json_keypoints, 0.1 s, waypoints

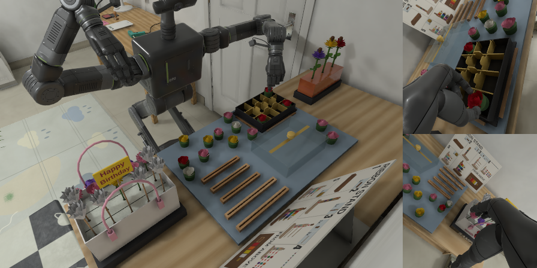R 295 -324 355, 0 0 -100, 99 11 0, 96, tips 15 -12 123, 21 106 124, 4 106 125, -13 107 122, -28 104 102. L 410 280 92, 0 0 -100, -70 71 0, 16, tips 15 -24 124, 15 -66 125, 6 -44 70, -10 -41 62, -21 -39 56. Base. Camera 1020 -546 723, -60 42 -67, 62 78 -6
{"right": {"points": [295.0, -323.2, 474.6, 237.6, -329.7, 354.5, 353.0, -317.4, 354.7], "thumb": [15.0, -12.1, 123.0], "index": [21.1, 105.7, 124.2], "middle": [4.0, 106.4, 125.3], "ring": [-12.5, 106.7, 121.6], "little": [-28.1, 104.4, 102.2]}, "left": {"points": [410.2, 280.1, 212.4, 397.8, 292.6, 92.4, 422.9, 267.3, 92.5], "thumb": [14.9, -24.3, 124.2], "index": [15.0, -66.4, 125.3], "middle": [6.2, -43.5, 69.6], "ring": [-9.7, -40.8, 61.9], "little": [-21.4, -39.5, 56.2]}, "base": [0.0, 0.0, 0.000]}

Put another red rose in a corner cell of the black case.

{"right": {"points": [294.7, -323.9, 474.7, 237.4, -329.5, 354.5, 352.7, -317.2, 355.0], "thumb": [14.9, -12.0, 123.1], "index": [21.1, 105.6, 124.3], "ring": [-12.6, 106.7, 121.6]}, "left": {"points": [410.4, 280.0, 196.7, 403.2, 287.4, 76.7, 417.9, 272.7, 76.7], "thumb": [15.1, -28.4, 123.6], "index": [15.4, -62.3, 124.1], "middle": [6.0, -43.5, 70.2], "ring": [-9.8, -40.1, 63.1], "little": [-20.8, -39.4, 57.6]}, "base": [0.1, -0.8, 0.000]}
